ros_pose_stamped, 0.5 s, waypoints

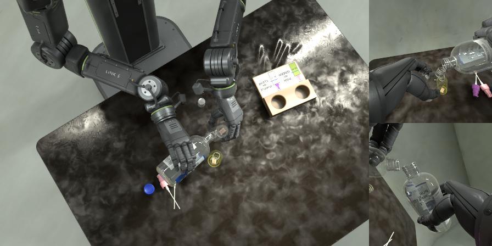R 515 -140 181, 71 -33 -61, 69 17 71, 55, tips 15 6 105, 17 72 105, 3 74 105, -11 74 102, -24 70 92. L 490 -14 135, 17 -51 -84, -97 -25 -4, 31, tips 13 -17 104, 20 -61 105, 5 -60 105, -8 -34 48, -18 -34 44. Base. Camera 662 -230 1287, -20 13 -97, 54 84 0
right_pose: {position: {x: 0.5152, y: -0.1402, z: 0.1806}, orientation: {x: 0.628, y: 0.642, z: 0.145, w: 0.414}}
right_gripper: {position: 0.0545}
right_thumb: {thumb_x: 0.0149, thumb_y: 0.0059, thumb_z: 0.1046}
right_index: {index_x: 0.0174, index_y: 0.0720, index_z: 0.1053}
right_middle: {middle_x: 0.0034, middle_y: 0.0742, middle_z: 0.1052}
right_ring: {ring_x: -0.0108, ring_y: 0.0741, ring_z: 0.1022}
right_little: {little_x: -0.0237, little_y: 0.0702, little_z: 0.0918}
left_pose: {position: {x: 0.4900, y: -0.0138, z: 0.1352}, orientation: {x: 0.755, y: -0.592, z: 0.234, w: 0.156}}
left_gripper: {position: 0.0310}
left_thumb: {thumb_x: 0.0129, thumb_y: -0.0169, thumb_z: 0.1041}
left_index: {index_x: 0.0197, index_y: -0.0605, index_z: 0.1049}
left_middle: {middle_x: 0.0054, middle_y: -0.0604, middle_z: 0.1050}
left_ring: {ring_x: -0.0081, ring_y: -0.0340, ring_z: 0.0480}
left_little: {little_x: -0.0181, little_y: -0.0340, little_z: 0.0435}
base: {forward: 0.0000, left: 0.0000, turn_left: 0.000}

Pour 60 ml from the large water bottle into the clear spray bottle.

right_pose: {position: {x: 0.5158, y: -0.1398, z: 0.1835}, orientation: {x: 0.623, y: 0.643, z: 0.138, w: 0.424}}
right_gripper: {position: 0.0397}
right_thumb: {thumb_x: 0.0155, thumb_y: 0.0400, thumb_z: 0.0975}
right_index: {index_x: 0.0168, index_y: 0.0545, index_z: 0.1035}
right_middle: {middle_x: 0.0038, middle_y: 0.0635, middle_z: 0.1041}
right_ring: {ring_x: -0.0098, ring_y: 0.0702, ring_z: 0.1020}
right_little: {little_x: -0.0235, little_y: 0.0691, little_z: 0.0920}
left_pose: {position: {x: 0.4899, y: -0.0138, z: 0.1352}, orientation: {x: 0.755, y: -0.592, z: 0.234, w: 0.156}}
left_gripper: {position: 0.0161}
left_thumb: {thumb_x: 0.0139, thumb_y: -0.0335, thumb_z: 0.1002}
left_index: {index_x: 0.0189, index_y: -0.0522, index_z: 0.1031}
left_middle: {middle_x: 0.0052, middle_y: -0.0521, middle_z: 0.1027}
left_ring: {ring_x: -0.0082, ring_y: -0.0341, ring_z: 0.0477}
left_little: {little_x: -0.0178, little_y: -0.0341, little_z: 0.0435}
base: {forward: -0.0001, left: -0.0002, turn_left: 0.000}
